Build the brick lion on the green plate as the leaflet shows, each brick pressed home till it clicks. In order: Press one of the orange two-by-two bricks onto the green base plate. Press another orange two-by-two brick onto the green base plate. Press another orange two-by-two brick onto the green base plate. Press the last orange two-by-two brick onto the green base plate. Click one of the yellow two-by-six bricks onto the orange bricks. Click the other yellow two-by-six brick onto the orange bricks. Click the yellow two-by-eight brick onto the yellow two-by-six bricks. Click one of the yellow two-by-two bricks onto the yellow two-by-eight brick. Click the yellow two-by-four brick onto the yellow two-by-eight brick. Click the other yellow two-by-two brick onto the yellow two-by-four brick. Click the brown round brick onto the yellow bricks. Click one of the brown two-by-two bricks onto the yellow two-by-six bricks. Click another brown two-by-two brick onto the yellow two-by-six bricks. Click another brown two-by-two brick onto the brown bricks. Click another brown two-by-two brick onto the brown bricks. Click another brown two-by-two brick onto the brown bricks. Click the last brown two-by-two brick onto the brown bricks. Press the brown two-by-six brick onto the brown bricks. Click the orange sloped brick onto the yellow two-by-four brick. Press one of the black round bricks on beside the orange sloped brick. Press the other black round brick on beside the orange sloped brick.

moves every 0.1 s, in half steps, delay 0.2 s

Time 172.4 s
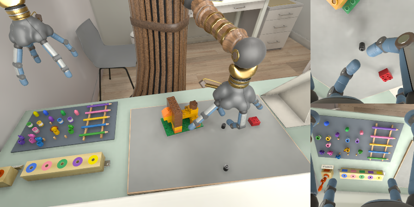C544 R389579394500600500583500444195t500390679i609500679m500609679r391500679e351516490 L556630355500600500472500596023t500523663i646500658m500480663r354500657e536545457

L500508504t500498500i500500499m501500500r500500501
L500508504t500497498i499500501m500504497r502500502
L500510504t500495497i496500503m500507495r507500505
L498510502t500500501i504500496m500498502r500500499
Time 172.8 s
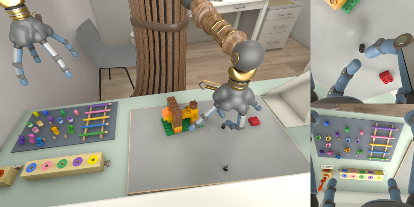C544 R389579394500600500583500444195t500390679i609500679m500609679r391500679e351516490 L556632355500600500472500596019t500521662i644500659m500482661r354500658e535545456

L498508502t500501502i503500497m500496503r495500496
L500508502r492500493
L500508502
L498508502r495500496
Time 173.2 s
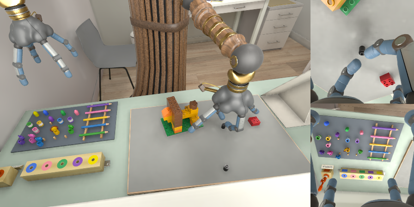C544 R389579394500600500583500444195t500390679i609500679m500609679r391500679e351516490 L556634355500600500472500596018t500519662i645500658m500482662r359500662e534545456

L498506504
L500504504r497500497
L502502504r499500499
L500500502
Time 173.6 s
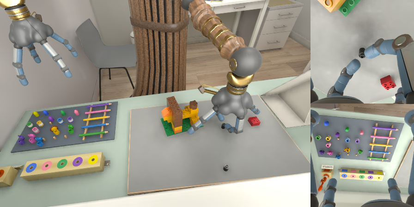C544 R389579394500600500583500444195t500390679i609500679m500609679r391500679e351516490 L556636355500600500472500596019t500520663i645500658m500481663r354500657e533545455

hold
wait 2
Lt500496500m500503500
Lt500495500m500505500
hold
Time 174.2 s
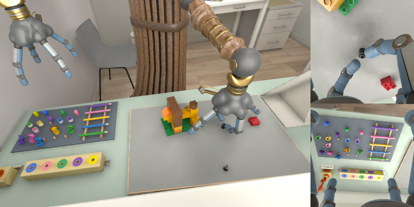C544 R389579394500600500583500444195t500390679i609500679m500609679r391500679e351516490 L556637355500600500472500596019t500520663i645500658m500481663r354500657e533545455

Lt500495500m500505500
Lt500495500m500505500
Lt500495500m500505500
Lt500495500m500505500
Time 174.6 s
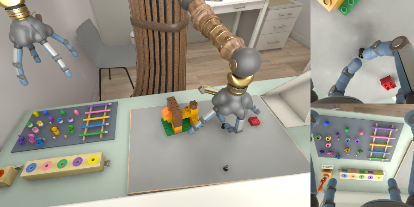C544 R389579394500600500583500444195t500390679i609500679m500609679r391500679e351516490 L556637355500600500472500596009t500514663i645500658m500485663r354500657e533545455

Lt500498500m500502500
Lt500498498i499500501m500504497r502500501
Lt500496495i493500506m500508493r506500505
Lt500494494m500511491r507500506
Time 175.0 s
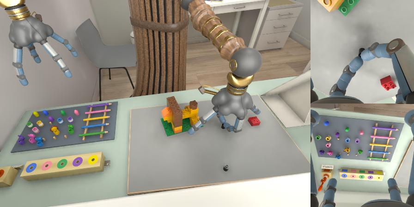C544 R389579394500600500583500444195t500390679i609500679m500609679r391500679e351516490 L556637355500600500472500596002t500510664i645500658m500489664r354500657e533545455

Li492500506r508500506
Lt500493495i492500506r508500506
Li492500506r508500506
Li492500505r508500505
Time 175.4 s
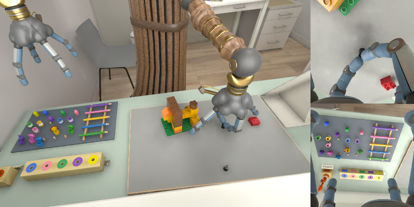C544 R389579394500600500583500444195t500390679i609500679m500609679r391500679e351516490 L556637355500600500472500596002t500511663i638500664m500489663r362500664e533545455

L498492504i492500505r508500505
L498484504i492500505r508500505
L500474502i492500505r508500505
L500460502i491500505r509500505
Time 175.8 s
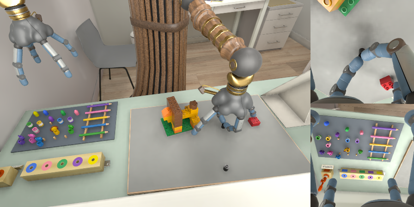C544 R389579394500600500583500444195t500390679i609500679m500609679r391500679e351516490 L556636355500600500472500596002t500511663i628500671m500489663r371500670e534545456

L496434502i494500503r508500504
L488414502500498500500
L468414505500494500500i497500501r505500502e514498509
L444424506502492500500e510498508
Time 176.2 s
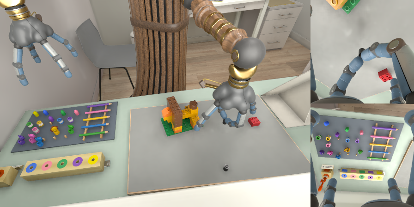C544 R390579394500600500583500444195t500390679i609500679m500609679r391500679e351516490 L556627355500600499472500596002t500511663i620500676m500489663r380500675e536545457

L424440507502492500500i497500501
L410456505500492502500
L404468506500492502500
L402474508500492502500
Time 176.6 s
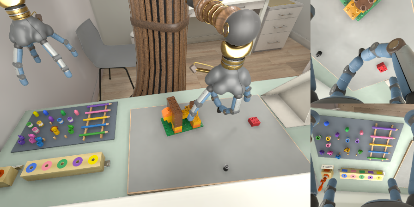C544 R390579394500600500583500444195t500390679i609500679m500609679r391500679e351516490 L543610356500600500466501594002t500511663i616500677m500489663r384500677e539544461

L402474508500490502500
L402476510502490500500
L402478508502492500500
L406486508500492502500
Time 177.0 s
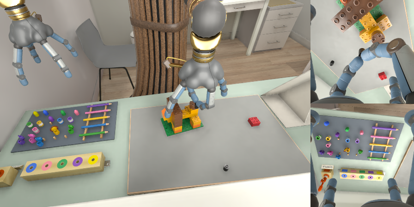C544 R389579394500600500583500444195t500390679i609500679m500609679r391500679e351516490 L524605357500600499461501592002t500511663i616500677m500489663r385500677e538545461

L420502507500494502500
L440518506
L470530505
L492532504
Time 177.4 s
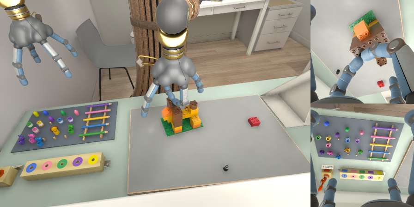C544 R389579394500600500583500444195t500390679i609500679m500609679r391500679e351516490 L503603358500600500455500589002t500511663i616500677m500489663r385500677e532545458

L502520504
hold
hold
hold
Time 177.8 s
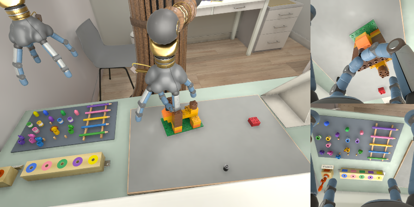C544 R389579394500600500583500444195t500390679i609500679m500609679r391500679e351516491 L500609359500600500455500589002t500511663i616500677m500489663r385500677e532545458

L502500500
L504502500502498500500
L504504502
L504504502
L504502504
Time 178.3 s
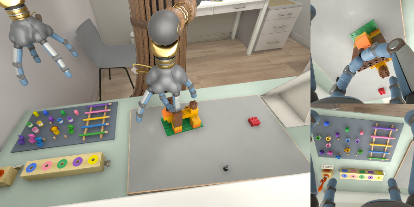C544 R389579394500600500583500444195t500390679i609500679m500609679r391500679e351516491 L501609358500600501455499589002t500511663i616500677m500489663r385500677e532545458

L502500504
L502500502
L502500500
L502500502
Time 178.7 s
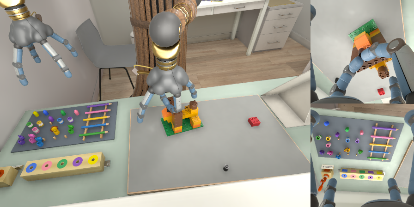C544 R389579394500600500583500444195t500390679i609500679m500609679r391500679e351516491 L501610359500600501454499589002t500511663i616500677m500489663r385500677e532545458

L500502504
L500504502
L498506502
hold
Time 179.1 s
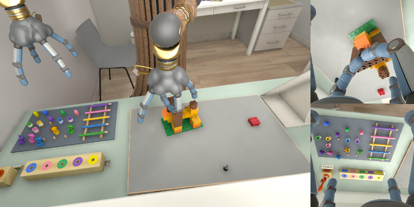C544 R389579394500600500583500444195t500390679i609500679m500609679r391500679e351516491 L502611359500600501454499589002t500511663i616500677m500489663r385500677e532545458

L500502502
hold
hold
L500500502t500496497m500505496
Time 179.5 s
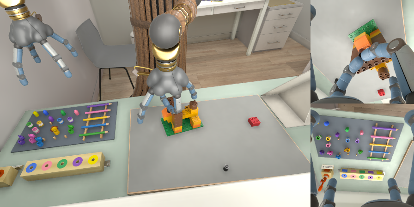C544 R389579394500600500583500444195t500390679i609500679m500609679r391500679e351516491 L501611359500600501455499589002t500511663i616500677m500489663r385500677e532545458

L500498502t500501500m500501500
L500496502m500499500
L500494502t500502500m500498500
L500490502498500500500t500503500m500497500
L500488504t500504500i514500493m500495500r486500493
Li517500491r479500489
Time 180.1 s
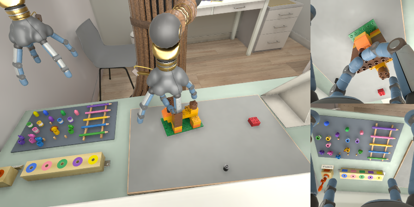C544 R389579394500600500583500444195t500390679i609500679m500609679r391500679e351516491 L501610358500600501455499589006t500513663i616500677m500488663r385500677e532545458

L500496502i517500490m500498500r479500488
Li516500489r485500489
Li514500489r493500494
Lt500496500i512500491m500503500r491500492
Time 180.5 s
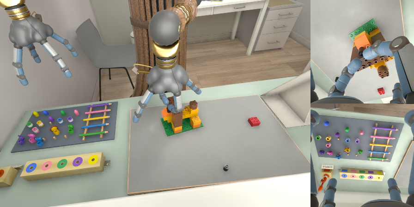C544 R389579394500600500583500444195t500390679i609500679m500609679r391500679e351516491 L501609359500600500455500589012t500516663i632500668m500484663r363500666e532545458

Lt500494500m500505500
Lm500505500
Lt500494499m500506499
Lt500495499m500506499
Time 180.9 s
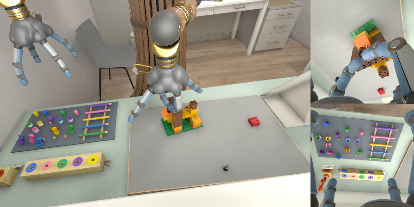C544 R389579394500600500583500444195t500390679i609500679m500609679r391500679e351516491 L501609359500600500454500589005t500511664i646500658m500487663r359500662e532545458

Lt500499499m500502499
Lt500497497i498500502m500505496r498500498
L500502502t500498498i495500504m500504497r501500501
L500504502i494500505r502500502
L500506502t500498499i495500505r502500501
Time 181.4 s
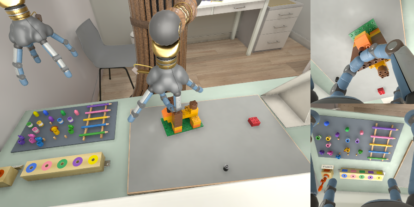C544 R389579394500600500583500444195t500390679i609500679m500609679r391500679e351516491 L501609359500600500454500589000t500508662i645500658m500492662r359500662e532545458

L500510502i493500505r502500501e506500498
L500510502i495500504r501500501
L500510504t500497498i499500501m500504497r505500503
L502510504t500495497i503500498m500508495r506500505
